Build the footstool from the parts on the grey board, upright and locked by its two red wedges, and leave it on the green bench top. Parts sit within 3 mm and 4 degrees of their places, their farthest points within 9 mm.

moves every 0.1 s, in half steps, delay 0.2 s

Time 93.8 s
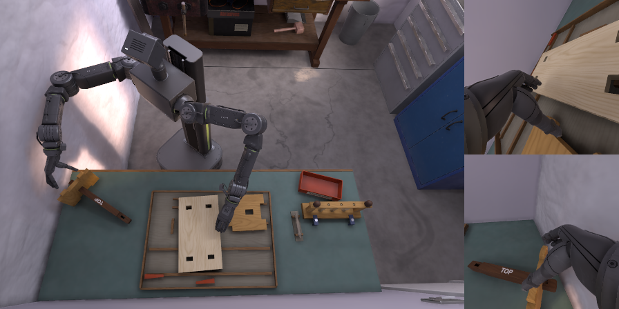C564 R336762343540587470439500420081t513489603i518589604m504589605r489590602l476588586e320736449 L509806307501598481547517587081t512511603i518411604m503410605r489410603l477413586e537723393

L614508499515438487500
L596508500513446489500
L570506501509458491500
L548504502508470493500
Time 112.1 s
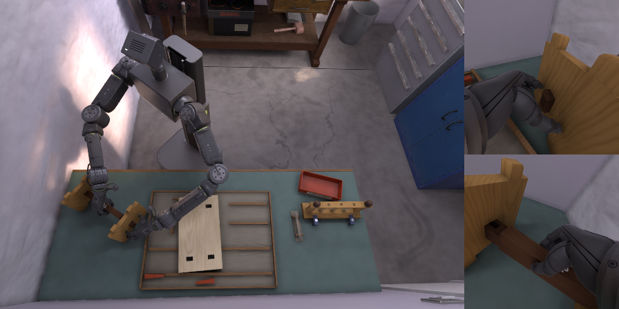C564 R371801318520598491454501411024t511519605i516556606m503555606r490554602l476553592e354754417 L402805301431561538548500588079t515507603i518421606m504410605r490410602l476412586e499772355

Rt501495500i500505500m500505500r500506500l501507500 Lt498502500i500501500
Ri501506500m500506500r500507500l500511500 Lt497504500i499492499
Rt500497500l500509499 L500498500i499489498
Rt500500499 Li500490498
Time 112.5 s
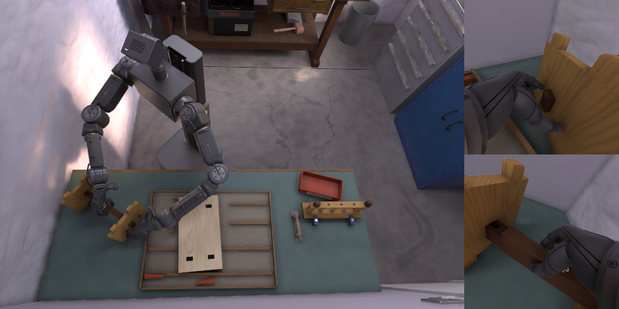C564 R371801318520598491454501411032t512516605i516560606m503560606r490560602l477559592e354754417 L402805301431561538548500588079t515508603i518423607m504410605r490410602l476412586e499772355

L500496502
Rt500501500 Li500498499
hold
hold
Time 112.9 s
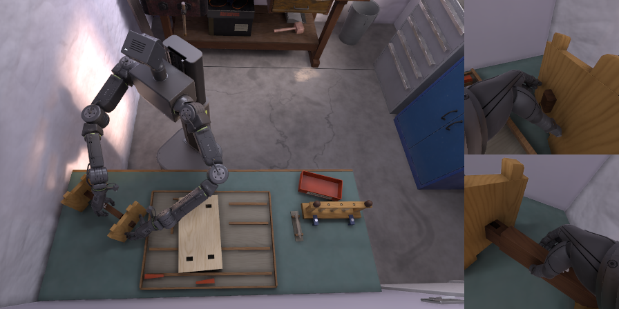C564 R371801318520598491454501411036t513515604i517563606m503563606r490564602l477566591e354754417 L402805300431561538548500588081t513511603i518412605m504410605r490410602l476412586e499772355

hold
R500490504
R498478504t500498500i500502500m500502500r500502500l500502500
R495458508t500492500i500508500m500508500r500508500l500507500
R487440513498500498500t500487500i500513500m500513500r500513500l500511500
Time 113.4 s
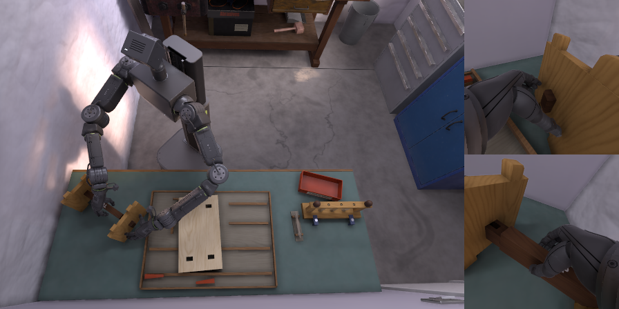C564 R371801318520598491454501411036t513515605i517564606m503564606r490564602l477566591e354754417 L402805301431561538548500588081t513511603i518411604m504410605r490410602l476412586e499772355

R472418522496500494500t500483500i500516500m500516500r500515500l500513498
R456404530495502492500t500482499i500517499m500517500r500514500l500513495e448456526
R437394543493502489500t500487498i500513498m500514499r500513500l500510495e429456540
R424390552491502485500l500506497e420458556
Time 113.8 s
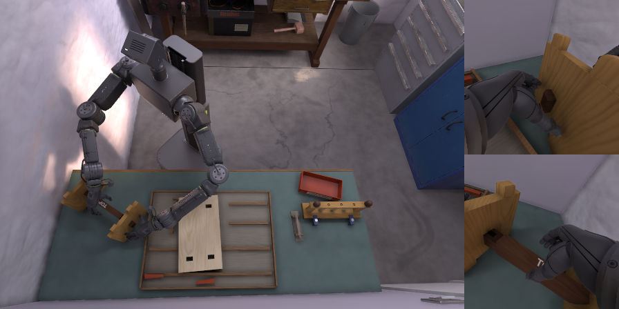C564 R369791320522597490453501412067t512500605i517579606m503579606r490579602l476580590e350751419 L402805301431561538548500588081t513511603i518411604m504410605r490410602l476412586e499772355

R410394561488502481500r500505500l500504498
R401400566486504477500
R395420570484504473500t500499500
R391446573481504467500
